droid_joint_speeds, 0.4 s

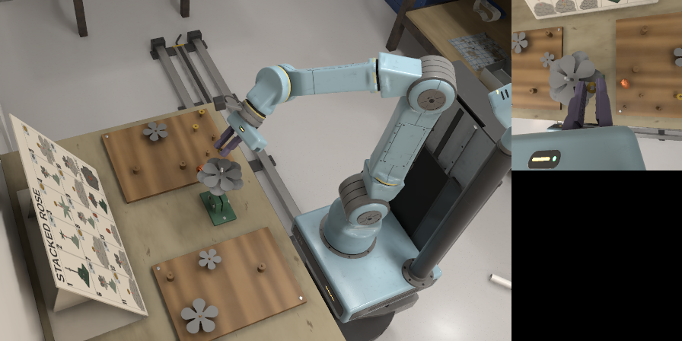R joints 17 -11 -18 121 31 49 96, 420 -152 164, 72 12 -69, 16 -99 0, 15. Torso joints 291. Camera 799 595 1166, -34 -52 -79, -90 41 11

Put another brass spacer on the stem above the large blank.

[-0.05, -0.04, 0.25, 0.08, 0.02, -0.23, 0.30, 0.88, 0.000]
